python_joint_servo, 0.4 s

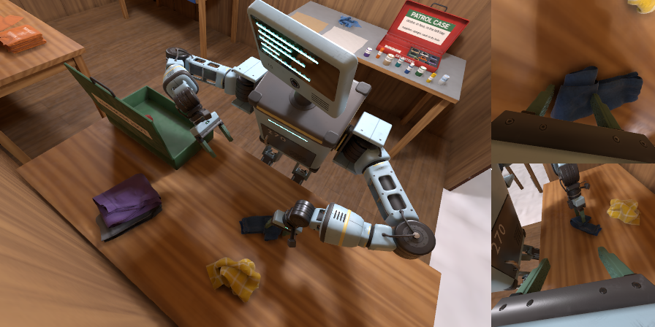R joints 116 82 -79 139 129 -56 -40, 326 -179 249, -1 77 -64, 100 -1 -3, 91. L joints 117 49 -114 130 -107 59 101, 378 155 25, 6 -21 -98, 29 -93 22, 68. Torso joints 407. Base. Camera 785 160 941, -53 -26 -81, -57 81 11
right.servo_j([2.017, 1.439, -1.382, 2.425, 2.243, -0.976, -0.695])
right.gripper.move(0.091)
left.servo_j([2.048, 0.852, -1.985, 2.265, -1.868, 1.037, 1.766])
left.gripper.move(0.068)
torso.move(0.407)
base.move(0.000, 0.000, 0.000)

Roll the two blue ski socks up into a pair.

left.servo_j([2.042, 0.846, -1.985, 2.258, -1.872, 1.035, 1.768])
